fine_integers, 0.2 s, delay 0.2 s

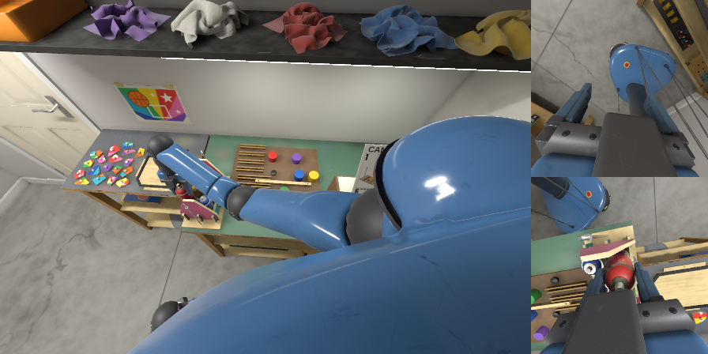R 559 91 1068, -15 10 -98, 53 85 0, 51. L 172 220 885, 0 0 -100, 5 -100 0, 94. Base. Head -28 58. Camera 91 -32 1741, 47 -25 -85, -47 -88 0
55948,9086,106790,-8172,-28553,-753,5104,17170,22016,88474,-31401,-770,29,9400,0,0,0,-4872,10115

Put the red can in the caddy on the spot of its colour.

55507,9237,106143,-8184,-28550,-763,4106,17147,21989,88487,-31400,-770,25,9400,3,-2,-1,-4886,10113
